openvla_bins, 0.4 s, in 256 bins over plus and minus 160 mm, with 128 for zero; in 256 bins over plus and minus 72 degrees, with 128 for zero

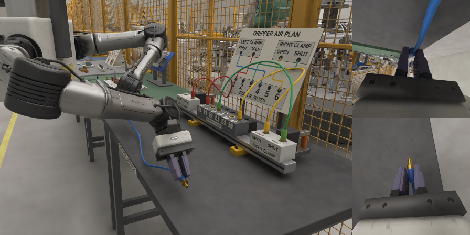R 13 142 685, 28 89 -37, -93 16 -32, 14. L -228 -24 1188, -26 56 79, -89 18 -42, 14. Base. Camera 409, 0 -95 -31

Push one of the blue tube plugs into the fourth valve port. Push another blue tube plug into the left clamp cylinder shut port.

143 75 157 149 145 125 1 156 83 132 116 123 107 1 128 128 128
